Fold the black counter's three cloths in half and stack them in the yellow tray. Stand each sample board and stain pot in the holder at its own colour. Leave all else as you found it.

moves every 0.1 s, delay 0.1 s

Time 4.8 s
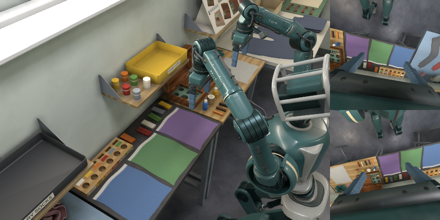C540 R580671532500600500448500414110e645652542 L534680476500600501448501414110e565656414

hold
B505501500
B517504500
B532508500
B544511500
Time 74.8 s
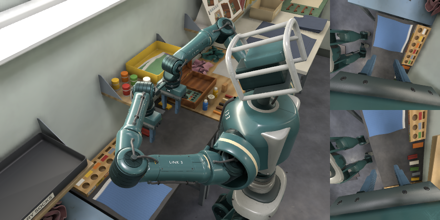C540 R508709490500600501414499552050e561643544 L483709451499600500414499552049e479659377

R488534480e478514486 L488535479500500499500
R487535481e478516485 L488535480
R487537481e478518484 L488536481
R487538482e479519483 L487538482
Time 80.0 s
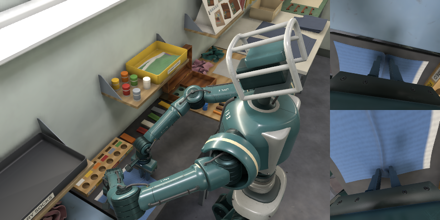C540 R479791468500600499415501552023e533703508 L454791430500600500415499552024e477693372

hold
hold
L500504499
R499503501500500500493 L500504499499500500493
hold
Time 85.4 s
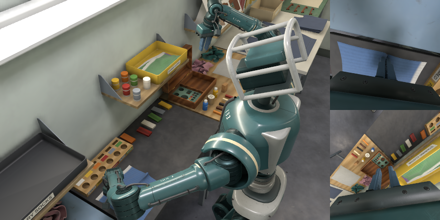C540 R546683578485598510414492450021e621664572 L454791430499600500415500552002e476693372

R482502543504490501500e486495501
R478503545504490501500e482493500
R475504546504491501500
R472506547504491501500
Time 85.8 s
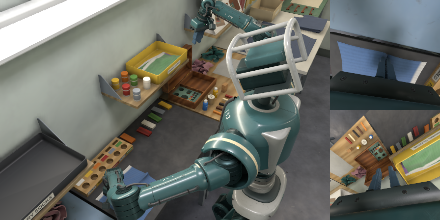C540 R538684597482598511422493437021e615663572 L454791430499600500415500552002e476693372

R471507545504491502500
R476507536503492502500
R483505525503495501500
R490502513
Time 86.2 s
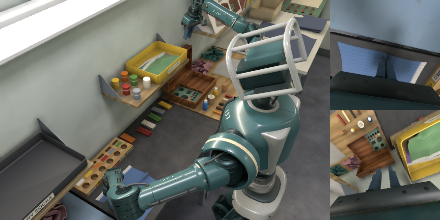C540 R528687614479597513431494428021e601661572 L454791430500600500415500552002e476693372

hold
R498500500
hold
hold
hold
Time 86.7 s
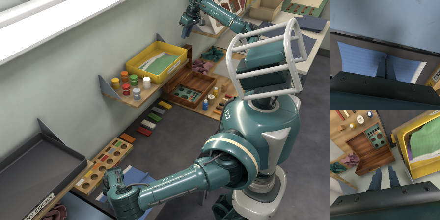C540 R526687616478597514431495427021e598661571 L454791430500600500415500552002e476693372

R498500500500499500500
R497500500
hold
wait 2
R499500500500501500500 L500502499500499499510
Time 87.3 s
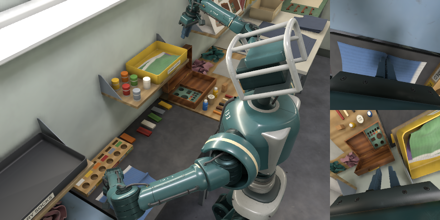C540 R526687616478597514432495427021e597661571 L454791430500600500415500552002e476693372

R499499498499502500500 L500499499500499499516
R499492494498505500500 L501489499
R499485489497509501500 L504477500501500500507
R498482483497512501500 L507466499
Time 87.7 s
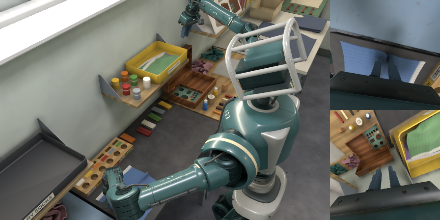C540 R525685614479597513428493431021e597661571 L454788429500600500414500552021e477692371

R497484479497513500504 L511461499500500500503
R494488476496514499500 L516460500
R492492474496515499504 L520461501e506484485
R491495473496515500500 L522463501e506486489
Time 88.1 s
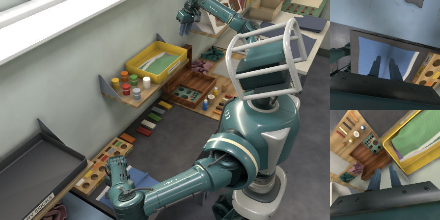C540 R523679605481597512415490448027e596657570 L460771429500600500414500552024e480686364

R491496472496515500503 L523464503500500499505e506488489
R490497473496515500500 L522464506e504489494
R489498473496514500500e494494496 L518464508
R490500475496513499500 L514463511
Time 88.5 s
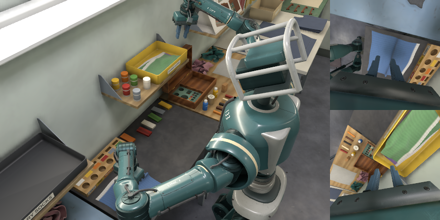C540 R520677593484598510406488469030e594655568 L469755431500600501414500552029e482681359

R491500477497512499503 L511461514500500500503
R491500477497511499500 L510459517
R491500478497511499500 L510458518
R491500478498511499500 L509457519
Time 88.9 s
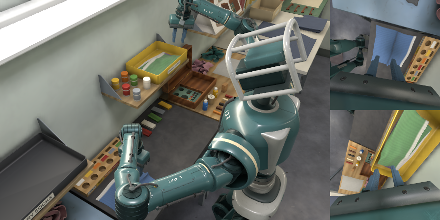C540 R516677582487599508402489487033e591653567 L474737437500600501414500552032e481675362

R492500479498510499500 L509456520499500500503e495477518
R492500479498510499500 L510456521
R492500479498510500504 L510457521
R492500479498510500500 L510457522
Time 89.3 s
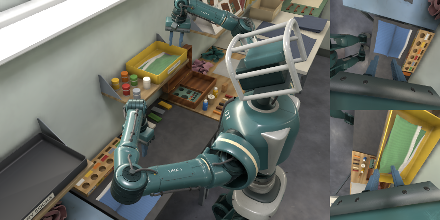C540 R512677573490599507401490503033e587652565 L479718446500600500414500552035e479666370

R492500480497511499504 L510458522
R491500480497511499500 L509461523e501476524
R490500480498510499500 L508464523500500500504
R490500479498510499500 L508467523
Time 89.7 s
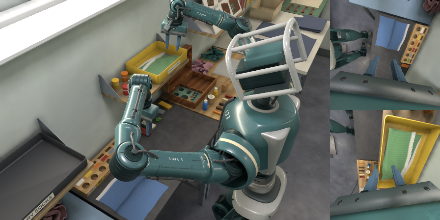C540 R509677564493600505402492520037e583650563 L483700456500600500414500552035e478657380

R490500480498511499503 L508471523
R489500480498510499500 L507476523
R488500480498509499500 L505480523
R487501479498508499500e486494490 L500483525
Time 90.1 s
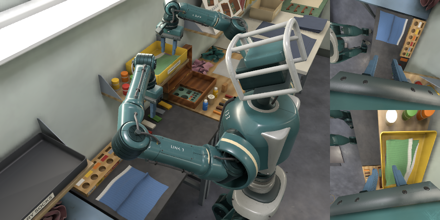C540 R504677555495600503406494535040e578649560 L486688466500600500414500552039e480649391

R487501479499507499500 L493485529
R487501479499506498500 L485486535
R487502479499506498500 L478488538e507495538
R487502479498506499500 L473491541501500500500e509497542
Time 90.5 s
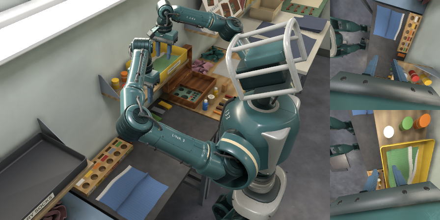C540 R499677546498600502410498544040e571647555 L482681480500600500415501552039e481646405

R488502480499506499500 L472493540e511500545
R490501484499505499500 L476496533e511502538
R493501488499503499500 L483498523
R496501494 L491500511
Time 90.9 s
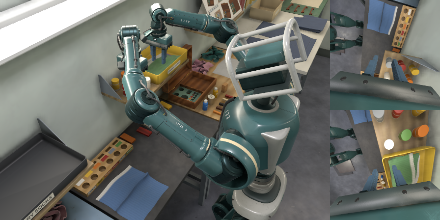C540 R494678538500600500414500552040e565646550 L471678495501600500414501552039e486645423

L497500503
R500500500 L499500500500500500500
hold
hold
